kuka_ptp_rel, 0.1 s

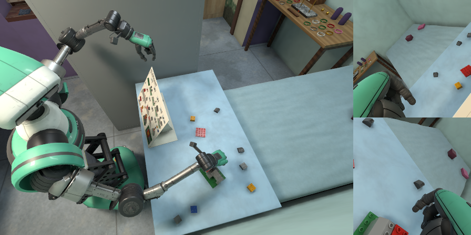R joints 49 36 -19 67 42 -64 -8, 657 -388 815, 0 -7 -100, 99 13 -1, 49, tips 15 3 124, 14 91 126, 7 44 67, -10 41 59, -22 41 53. L joints 111 52 -74 100 87 -74 20, 559 146 1152, 11 -4 -99, -86 50 -11, 14, tips 15 -27 124, 15 -67 125, 7 -43 74, -10 -40 66, -21 -39 60. Torso joints 225. Base. Camera 371 -541 1697, 23 48 -85, 88 -47 -3

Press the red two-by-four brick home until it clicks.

R: PTP_REL {A1 0.72, A2 -0.65, A3 0.21, A4 -2.00, A5 0.86, A6 0.58, A7 -1.07}
R: GRIP(49.6)
R: SET_index({index_x 1.0, index_y -0.7, index_z 0.0})
R: SET_middle({middle_x 0.0, middle_y -0.6, middle_z 1.8})
L: PTP_REL {A1 0.03, A2 0.04, A3 0.02, A4 0.10, A5 0.00, A6 -0.03, A7 0.07}
L: GRIP(13.6)
